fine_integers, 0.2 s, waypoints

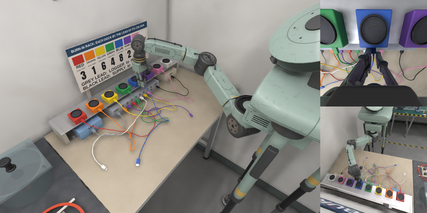R 820 35 963, -1 0 -100, 1 -100 0, 11. Base. Camera 150 638 1582, 49 -56 -67, -76 -66 -1
82025,3463,96325,31376,139,-195,1130,0,0,0

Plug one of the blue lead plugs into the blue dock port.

82308,3444,96125,31406,90,112,597,5,34,-2
